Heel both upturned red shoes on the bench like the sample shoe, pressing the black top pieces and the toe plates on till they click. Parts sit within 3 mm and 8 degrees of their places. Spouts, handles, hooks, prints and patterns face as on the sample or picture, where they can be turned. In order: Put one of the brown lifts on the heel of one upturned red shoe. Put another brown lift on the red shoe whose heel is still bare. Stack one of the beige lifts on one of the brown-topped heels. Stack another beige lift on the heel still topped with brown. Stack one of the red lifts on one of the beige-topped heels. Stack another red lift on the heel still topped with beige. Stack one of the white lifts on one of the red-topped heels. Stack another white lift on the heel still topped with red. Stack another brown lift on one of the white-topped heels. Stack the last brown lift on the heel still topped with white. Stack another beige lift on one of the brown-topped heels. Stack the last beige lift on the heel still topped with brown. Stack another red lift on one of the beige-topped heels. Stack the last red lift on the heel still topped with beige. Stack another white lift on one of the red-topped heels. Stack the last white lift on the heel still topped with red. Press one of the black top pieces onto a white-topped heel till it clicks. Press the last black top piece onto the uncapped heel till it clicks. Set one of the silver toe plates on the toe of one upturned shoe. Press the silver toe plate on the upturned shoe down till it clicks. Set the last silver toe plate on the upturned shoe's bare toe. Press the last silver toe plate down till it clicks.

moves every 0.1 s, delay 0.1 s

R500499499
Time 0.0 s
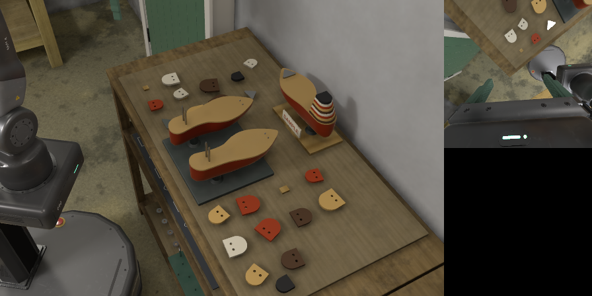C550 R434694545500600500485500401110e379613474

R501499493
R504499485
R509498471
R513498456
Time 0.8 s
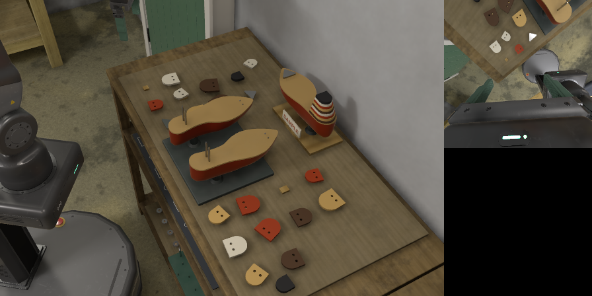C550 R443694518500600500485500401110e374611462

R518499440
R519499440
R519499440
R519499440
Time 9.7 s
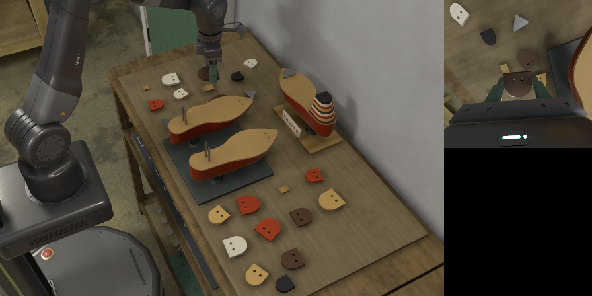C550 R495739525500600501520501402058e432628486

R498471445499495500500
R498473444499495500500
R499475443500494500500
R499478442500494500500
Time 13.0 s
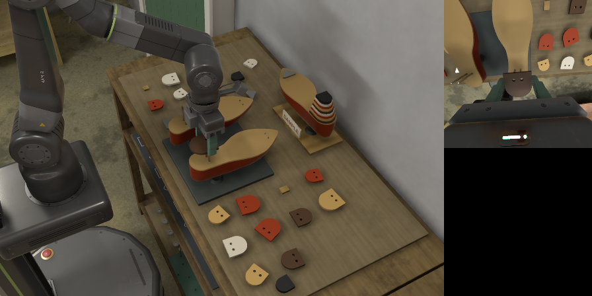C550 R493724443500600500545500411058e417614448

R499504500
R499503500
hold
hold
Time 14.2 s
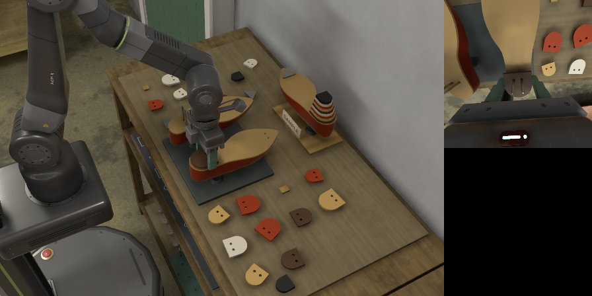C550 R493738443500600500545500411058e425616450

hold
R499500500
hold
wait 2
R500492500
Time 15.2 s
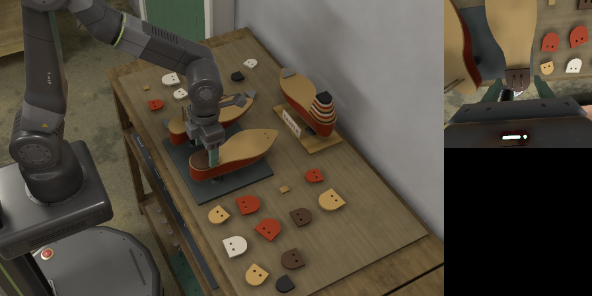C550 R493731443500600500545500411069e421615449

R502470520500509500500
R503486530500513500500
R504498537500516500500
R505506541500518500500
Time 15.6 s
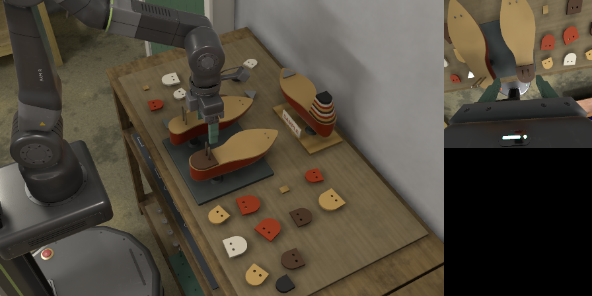C550 R494718452500600500533500406076e414613450

R505508541500519500500
R505509541501519500500
R505509541501519500500
R505509541501518500500
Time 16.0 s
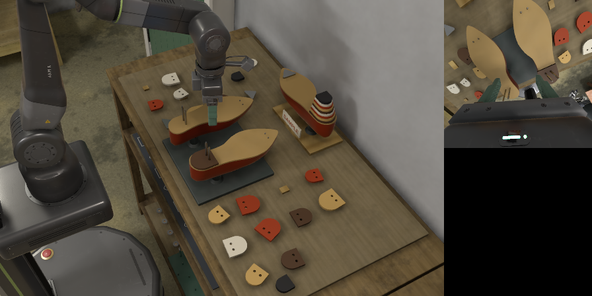C550 R496721469500600500506500400076e418615456

R504510540500518500500
R504510540500519500500
R505510541501519500500
R505511540501518500500
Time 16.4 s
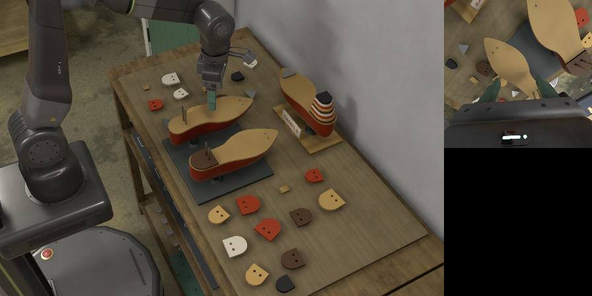C550 R499725487500600499478499402076e424618463

R504512540501518500500
R504514540500519499500
R505517540500518499500
R504525538501517500500
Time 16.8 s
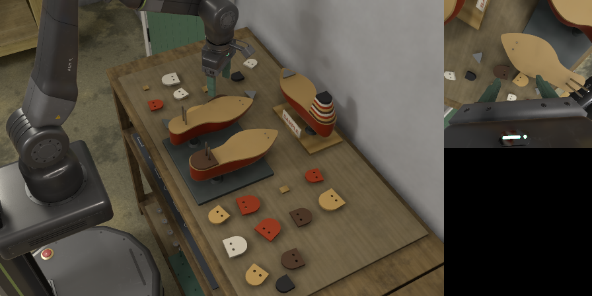C550 R501731505500600500452500412076e430622473

R504533535501516500500
R503540527501513500500
R501545517500509500500
R500539508
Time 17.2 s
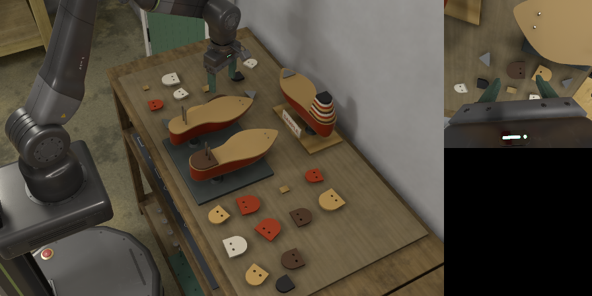C550 R503745520500600500433500426076e438630485

R500527503501501499500
R500513499
R499504498
R499500499500500500500
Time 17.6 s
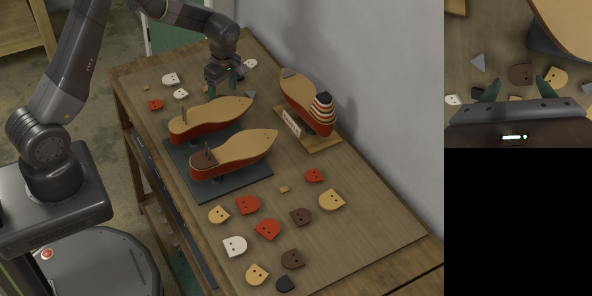C550 R503757522500600500430500428076e443636490

hold
hold
hold
R499506498
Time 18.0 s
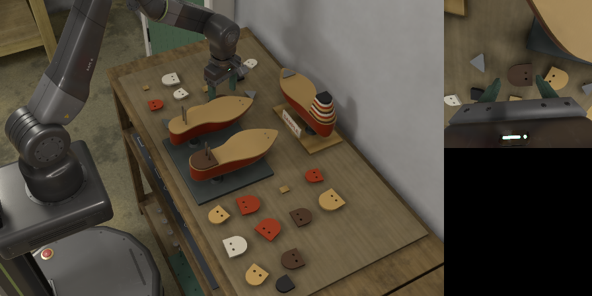C550 R503758522500600500430500428076e443636490

R498515497500501500500
R498516497
R499511498500500500474
R499505499
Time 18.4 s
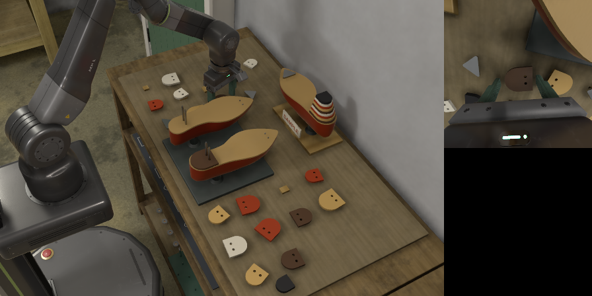C550 R503763521500600500430500429076e445638492

hold
hold
hold
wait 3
R499490499
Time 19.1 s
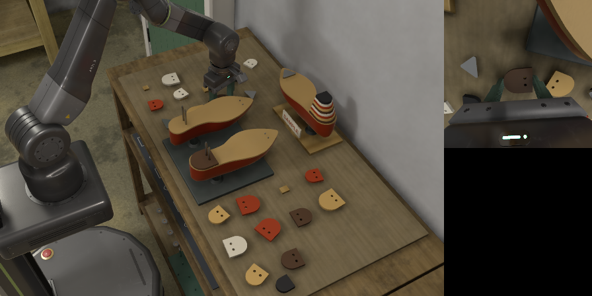C550 R503764521500600500430500429060e445638492

R499477498500499500500
R497460495500493500500
R494448491500485500500
R490446484500475500500
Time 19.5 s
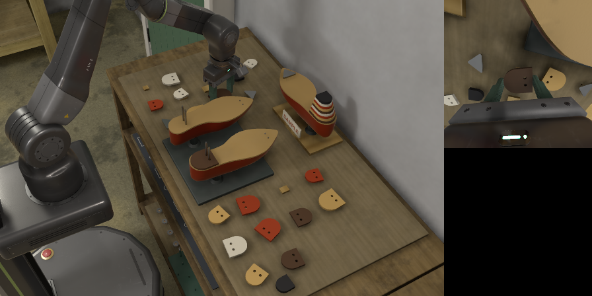C550 R502755521500600500433500426060e441634489

R487452479500466500500
R486462476500461500500
R485470475500459500500
R485476475499458500500
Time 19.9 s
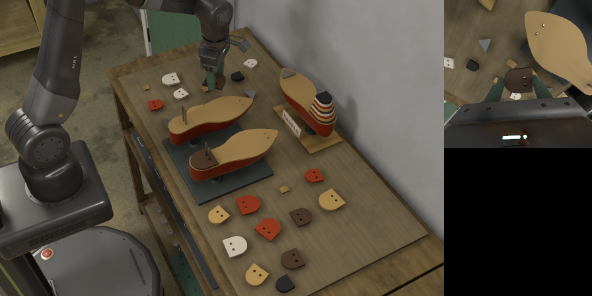C550 R497734513501600501474501404060e430623477

R485479475499457500500
R484482475500457500500
R484484475500458501500
R485486475499458500500
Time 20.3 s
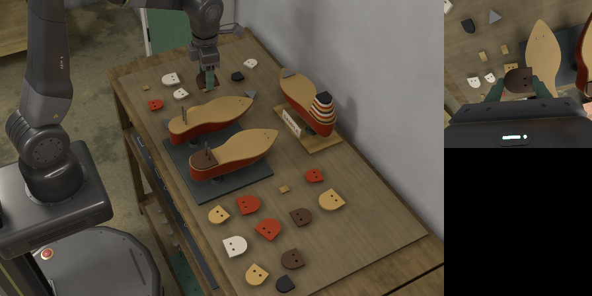C550 R491725502500600501536500407060e420617467

R485487476499458500500
R484489475500458500500
R485490475500458500500
R485493475500457500500
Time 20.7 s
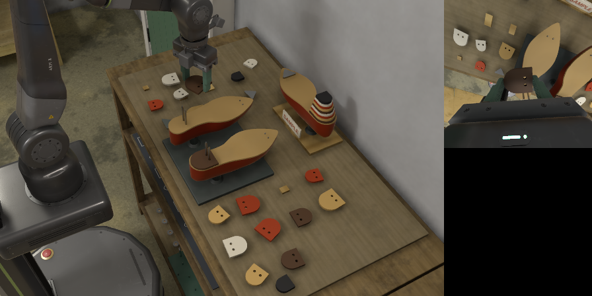C550 R485720492500600500584500445060e412614459

R485496476500457500500
R485498476500458500500
R486499477499460500500
R488504480499466500500
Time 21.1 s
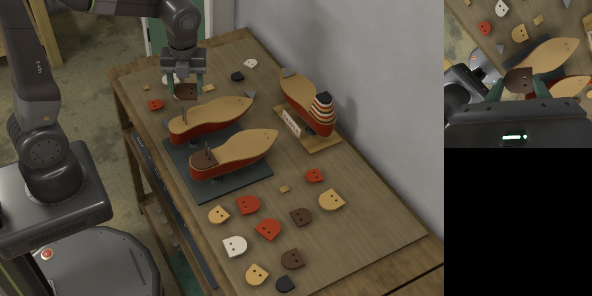C550 R479718481500600501600500506060e404612453

R490509485500473500500
R494513491500484500500
R498514496500493500500
R499509499
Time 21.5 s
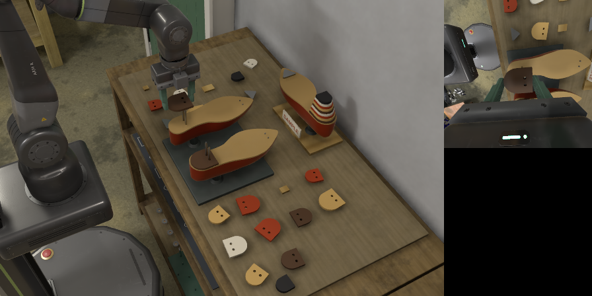C550 R475721474500600500590500544060e401612450

hold
hold
R500500500
R500502500
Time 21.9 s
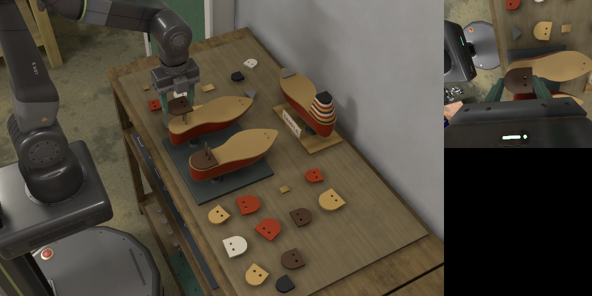C550 R474723474500600500589500546060e402612451

R500503500
R500504500
R499505500
R499505500
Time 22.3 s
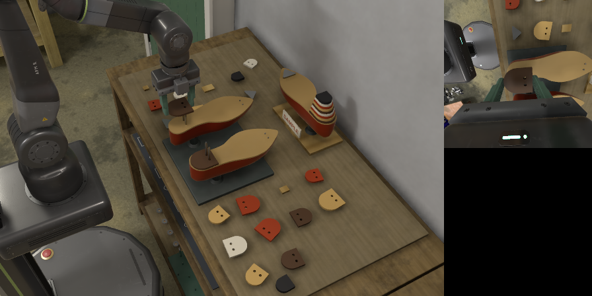C550 R475725474500600500589500546060e403612452

R499503499
hold
R500500500
hold
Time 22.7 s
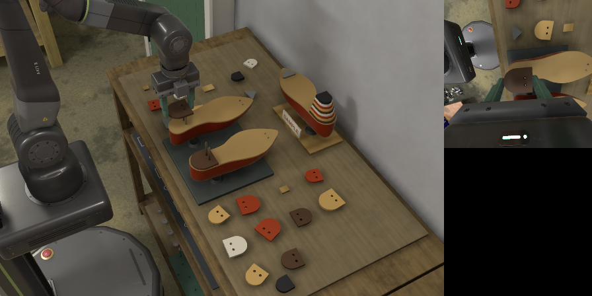C550 R474726474500600500589500546060e404612452

R500500500
R500507500
R499517500
R500523500
R500525500
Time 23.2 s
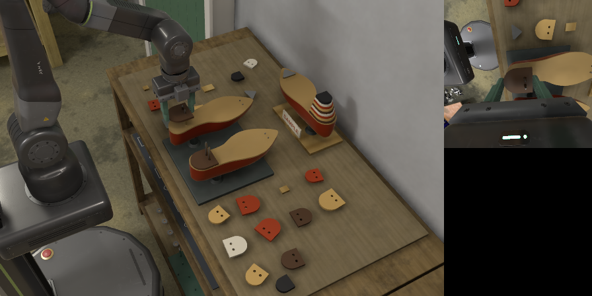C550 R474731474500600500589500546060e406612453

R500520500500500499500
R499512500500500499511
R499505500
hold
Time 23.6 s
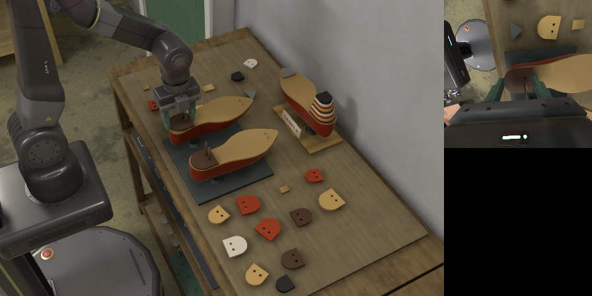C550 R474738474500600500589500546060e412614457

hold
hold
hold
R499497500
R499488500
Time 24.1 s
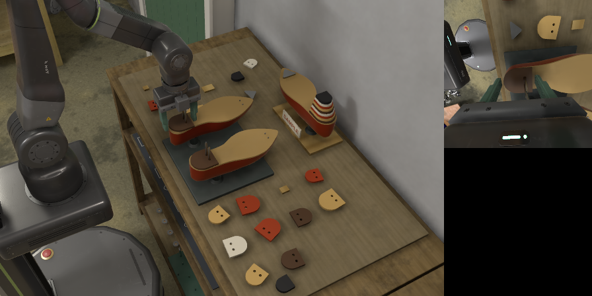C550 R474738474501600500589499546071e412614457

R500475500
R501459502
R502453508500501500500
R504463518500503500500
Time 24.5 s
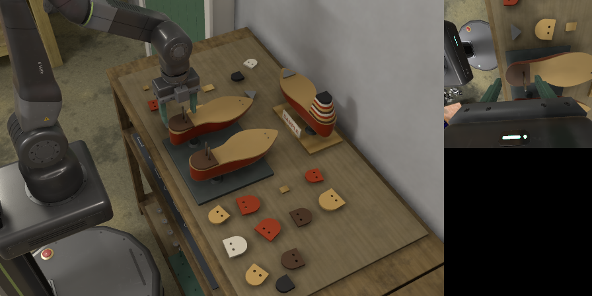C550 R475728475500600500589500546071e405612453

R507481529500504501500
R510503540500504501500
R512520545500505500500
R511533543500505500500
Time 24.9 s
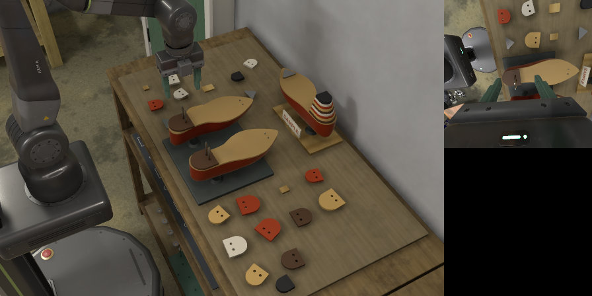C550 R478719486500600500591500541071e405612455

R510540538500504500500
R508546532501504500500
R506549526501503500500
R504551518501502499500
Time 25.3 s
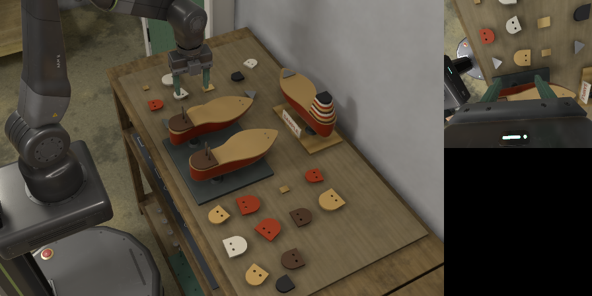C550 R482736503500600500594500535071e419618470

R503547510
R501535503
R500521500
R499509499
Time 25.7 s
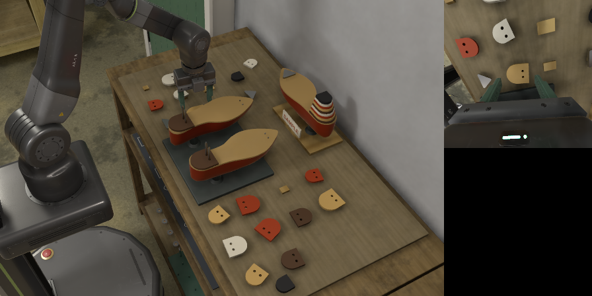C550 R484755509500600500594500533071e431625482

R499502499500500500500
hold
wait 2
R499502499
R499510499500501500500
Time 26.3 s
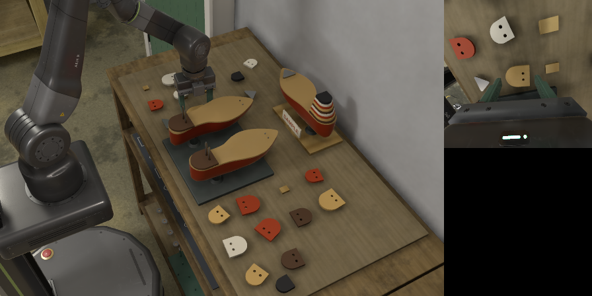C550 R483758509500600500594500533071e432626483

R499516498
R499514499
R499508499500500500476
hold
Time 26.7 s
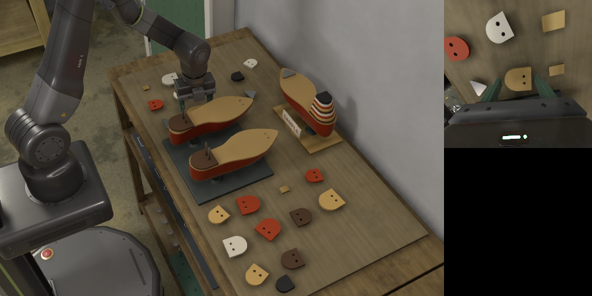C550 R483763509500600500595500532071e435629485

hold
hold
hold
hold
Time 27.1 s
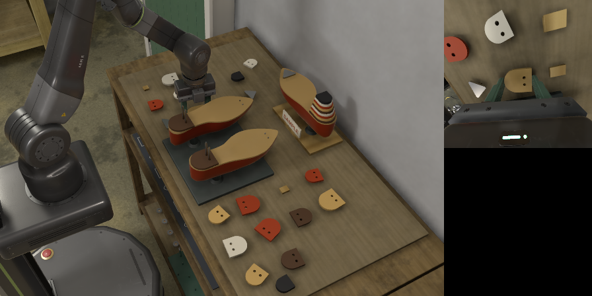C550 R483764509500600500595500532057e435629486

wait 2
R499489499
R499476499
R499458497
R498445494500499500500
